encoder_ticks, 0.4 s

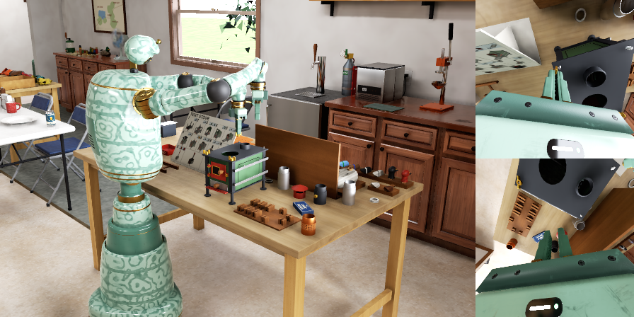R joints 117 51 -98 87 146 -123 105, 503 -325 379, 0 0 -100, 45 89 0, 14. L joints 99 -17 -97 43 -116 106 19, 517 -108 258, 1 1 -100, -11 -99 -1, 3. Torso joints 379. Base. Camera -497 -2192 872, 41 86 -31, 90 -44 0
3376,2632,928,3038,3706,647,3244,14,3176,1856,945,2533,734,3253,2268,3,379,0,0,2048

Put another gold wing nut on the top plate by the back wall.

3376,2632,929,3038,3707,648,3244,14,3172,1841,944,2506,734,3249,2258,0,379,0,0,2048
